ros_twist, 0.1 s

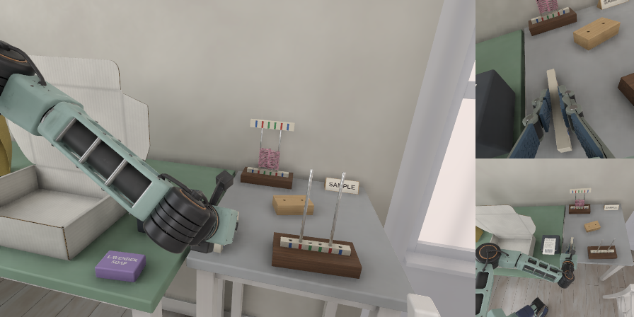R 598 169 31, 68 50 -54, 59 -81 0, 15. Camera 262 -271 389, 59 73 -34, 79 -62 5

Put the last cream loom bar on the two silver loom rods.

twist: {linear: {x: 0.000, y: 0.000, z: 0.050}, angular: {x: 0.00, y: 0.00, z: 0.00}}
gripper: {position: 0.008}
